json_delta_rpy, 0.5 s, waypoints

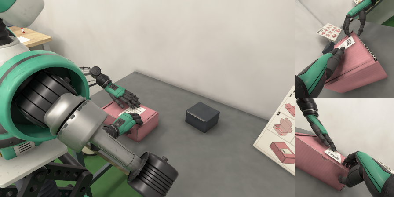R 378 -86 854, 61 6 -79, 78 9 62, 36, tips 15 21 125, 21 72 126, 4 72 125, -13 73 121, -27 75 109. L 460 79 822, 9 -23 -97, -21 95 -24, 30, tips 55 -104 74, 27 -143 97, 4 -154 101, -17 -144 98, -40 -123 85. Base. Camera -119 -643 1510, 61 56 -56, 68 -73 0

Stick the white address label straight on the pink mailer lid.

{"right": {"position": {"x": 1.9, "y": 0.0, "z": -5.6}, "rotation": {"roll": 0.0, "pitch": 0.3, "yaw": 0.0}, "thumb": {"thumb_x": 0.6, "thumb_y": -0.4, "thumb_z": 0.0}, "index": {"index_x": 0.0, "index_y": 0.1, "index_z": 0.0}, "middle": {"middle_x": 0.0, "middle_y": -0.1, "middle_z": 0.3}, "little": {"little_x": 0.1, "little_y": 0.2, "little_z": 0.0}}, "left": {"position": {"x": -20.2, "y": 12.0, "z": -10.0}, "rotation": {"roll": 3.4, "pitch": 1.7, "yaw": 0.0}, "grip": 0.16, "thumb": {"thumb_x": 0.1, "thumb_y": 0.1, "thumb_z": 0.0}, "index": {"index_x": -0.2, "index_y": 2.6, "index_z": 2.9}, "middle": {"middle_x": 0.0, "middle_y": 20.7, "middle_z": 18.1}, "ring": {"ring_x": 0.1, "ring_y": 0.9, "ring_z": 0.7}, "little": {"little_x": 0.1, "little_y": 0.1, "little_z": 0.0}}, "base": {"forward": 0.2, "left": 0.0, "turn_left": 0.0}}
